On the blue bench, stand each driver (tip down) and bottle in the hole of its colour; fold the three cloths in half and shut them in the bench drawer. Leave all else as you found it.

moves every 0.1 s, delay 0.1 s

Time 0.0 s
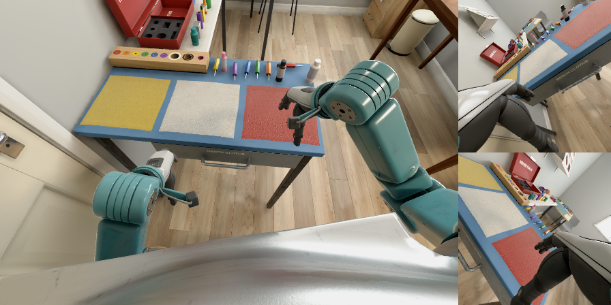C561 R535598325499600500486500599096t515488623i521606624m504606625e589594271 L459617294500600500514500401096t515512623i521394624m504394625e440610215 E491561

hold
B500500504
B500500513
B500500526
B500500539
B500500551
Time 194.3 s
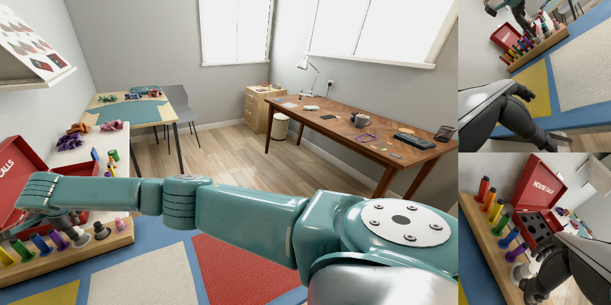C532 R387616332503600498431504573049t515515624i521579625m504579625e476568314 L418628251502600498576497435092t515506625i521400626m504398625e443620177 E450532

R509479496t500501500 L478490505t500497500i500504500m500505500e482496509
R517482494i500499500m500499500e514498518 L478490505t500499499e485495510
R524486494500499500500t500502500i500498500m500498500 L478490505t500502498i500501499m500505500
R531493494500497501500t500504500 L477490505t500499499i500502499m500505500
R538499494500495501500t500502500i500498500m500498500 L477490506t500496500i500504500m500505500
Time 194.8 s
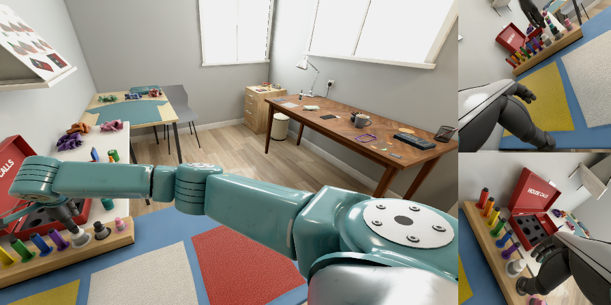C532 R394606330503600499431503572048t515516624i521578625m504578625e482567321 L406623254501600499576498435082t516501625i521405626m504403625e432617181 E450532

R542502494500494501500t500503500i500498500 L478490506501500501500t500496500i500504500m500505500
R542503494500494501500t500506499i500495499m500497499 L478490505t500494500i500504500m500502500
R535503495500496500500t500501500i500499500m500499500 L478490505t500485500i500510500m500504500
R525502496500497500500t500499500 L479490505t499497500i500503500m500504500
R513502498 L482492504t500498500i500502500m500502500
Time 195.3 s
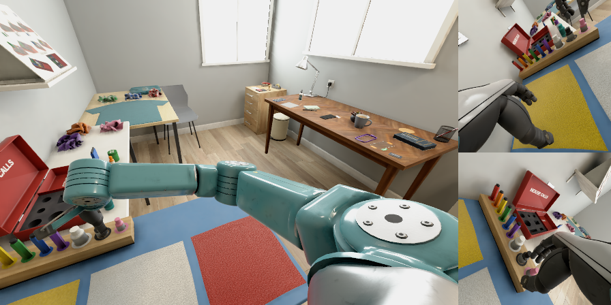C532 R414606327500600500425500566038t516521624i521574625m504575625e501574332 L395617257500600500576499435067t516493624i521413625m504409625e425614186 E450532

L487494503t500504500i500498500m500503500
L493497502t500502500
hold
hold
hold
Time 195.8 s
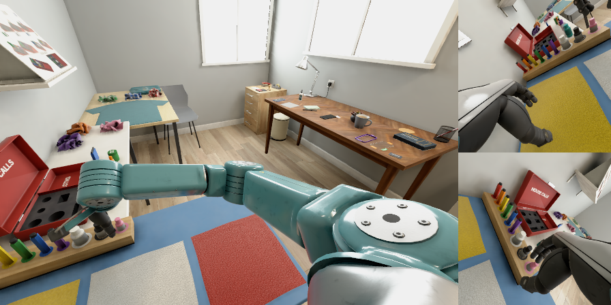C532 R417606326500600500424500565042t515519624i521575625m504576625e504575334 L389615259500600500576500435064t515493625i521414625m504413625e421612189 E450532

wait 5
B498501499
B493504495
B484509488
B475514480
R501498498 B466519474
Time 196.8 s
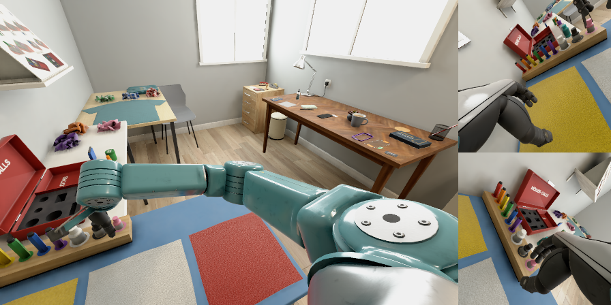C532 R417606326500600500424500565042t515519624i521575625m504576625e504575333 L389615258500600500576499435064t515493625i521414625m504413625e422612188 E450532

B459523468
B453526463
B449529459
B445532457
B443534455
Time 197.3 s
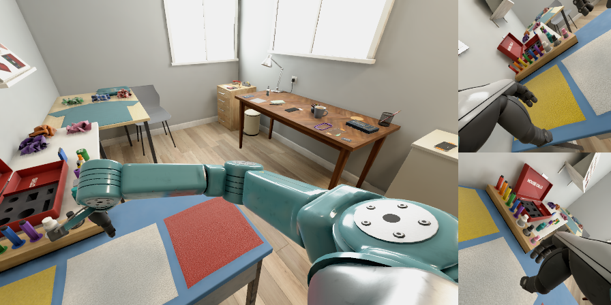C532 R417606326500600500424500565042t515519624i521575625m504576625e507575330 L389615258500600500576500435064t515493625i521414625m504413625e422612186 E450532

B442534454
B443534454
B444533455
B447531457
B452528461
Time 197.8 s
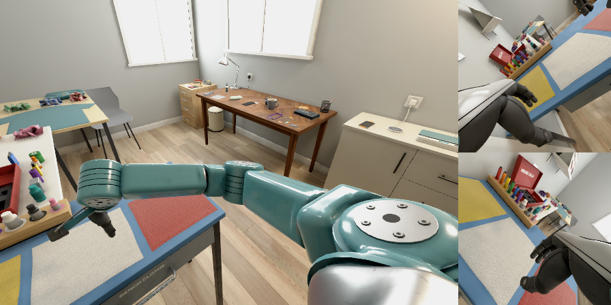C532 R417606326500600500424500565042t515519624i521575625m504576625e507575331 L389615259500600500576500435064t515493625i521414625m504413625e422612187 E450532

B457524466
B464520471
B471516477
B480511484
B488506491
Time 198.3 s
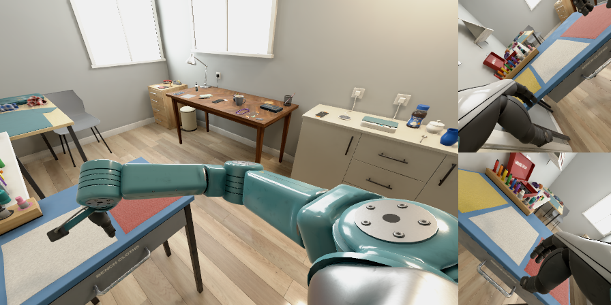C532 R417606326500600500424500565042t515519624i521575625m504576625e503575334 L389615259500600500576500435064t515493625i521414625m504413625e421612189 E450532

hold
hold
hold
hold
hold
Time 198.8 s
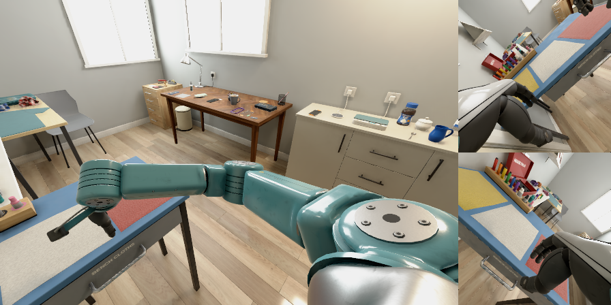C532 R417606326500600500424500565042t515519624i521575625m504576625e504575333 L389615258500600500576500435064t515493625i521414625m504413625e422612188 E450532

E505501
E525506
E557514
E590522
E613527
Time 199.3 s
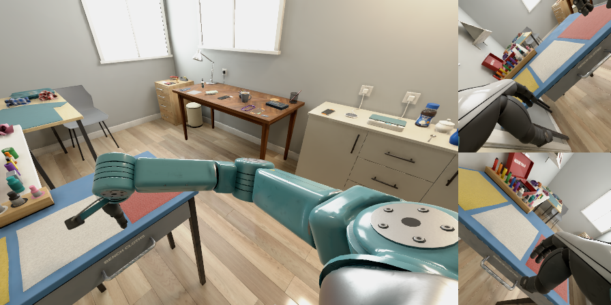C534 R427605333500600500430500571042t515519624i521575625m504576625e514574332 L392614268500600500570500428064t515493625i521414625m504413625e418612196 E455533

E619528
E607525
E578519
hold
hold
